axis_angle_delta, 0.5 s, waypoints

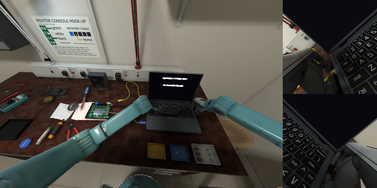R 552 -321 751, 0 0 -100, 100 -1 0, 10, tips 17 26 107, 17 68 108, 6 35 76. L 557 13 751, 7 3 -100, -99 -8 -7, 0, tips 17 -35 106, 19 -58 108, 5 -41 64. Base. Head 3 47. Camera 183 5 1279, 68 4 -73, 6 -100 0

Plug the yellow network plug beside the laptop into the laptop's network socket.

right position: 0.0 0.0 0.0; rotation: -0.58 -0.04 0.81 0.3; gripper: 1.0; thumb: 0.0 0.1 -0.1; index: 0.0 0.0 0.0; middle: 0.0 0.0 -0.1
left position: 0.1 -0.9 -0.1; rotation: -0.65 -0.01 -0.76 0.7; gripper: 0.0; thumb: 0.4 -1.7 -1.0; index: 0.2 1.7 -1.2; middle: 0.0 0.0 0.0
base: 0.0 0.0 0.0
head: -0.1 0.0
